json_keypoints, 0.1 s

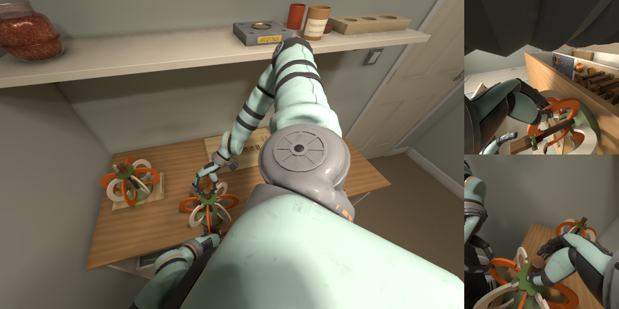R 279 -275 191, -28 41 -87, 82 57 1, 37, tips 13 14 105, 18 64 106, 3 64 105. L 206 -192 116, 52 -52 -68, 72 69 2, 1, tips 14 -29 105, 18 -43 105, 7 -43 105. Base. Head -57 49. Camera 35 -68 749, 36 -55 -76, -84 -55 0
{"right": {"points": [312.5, -325.1, 295.2, 255.6, -291.7, 190.9, 302.7, -259.0, 191.5], "thumb": [12.7, 14.3, 104.6], "index": [17.5, 64.3, 105.6], "middle": [3.2, 64.3, 105.5]}, "left": {"points": [143.8, -129.4, 197.2, 213.6, -184.9, 116.2, 198.2, -199.6, 115.8], "thumb": [14.1, -29.2, 104.6], "index": [18.3, -43.4, 104.5], "middle": [6.8, -42.7, 105.2]}, "base": [0.0, 0.0, 0.000], "head": [-0.994, 0.855]}

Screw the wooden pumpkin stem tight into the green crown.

{"right": {"points": [319.0, -319.7, 294.5, 257.4, -294.1, 190.6, 300.7, -255.4, 190.7], "index": [17.5, 64.6, 105.7], "middle": [3.2, 64.8, 105.4]}, "left": {"points": [144.0, -129.6, 196.9, 213.4, -185.4, 115.9, 198.9, -199.2, 115.5], "thumb": [16.4, -44.1, 99.1], "index": [17.8, -40.4, 103.3], "middle": [4.1, -33.2, 100.2]}}
